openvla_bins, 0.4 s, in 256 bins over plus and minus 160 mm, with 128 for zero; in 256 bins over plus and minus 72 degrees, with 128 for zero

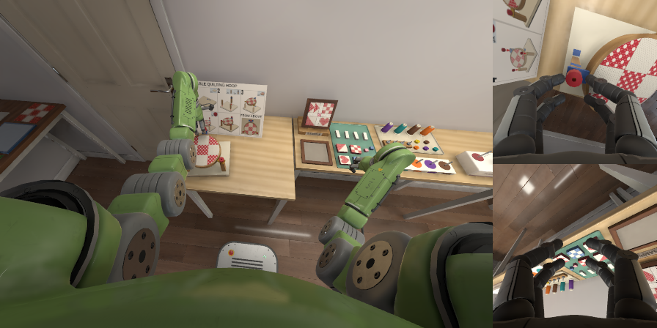R 534 32 760, 25 21 94, -77 -55 33, 34, tips 18 -25 146, 18 25 146, -18 25 147, -18 -25 146. L -238 -182 848, -1 51 86, 22 84 -49, 30, tips 18 23 147, 18 -23 147, -18 -23 146, -18 23 146. Base. Camera 1663, 0 -51 -86

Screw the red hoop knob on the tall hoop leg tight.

128 128 128 128 128 128 68 128 128 128 128 128 128 128 128 128 128 128 128 129 131 128 127 114 109 62 128 128 128 128 128 128 128 128 128 128 128 128 128 128 128
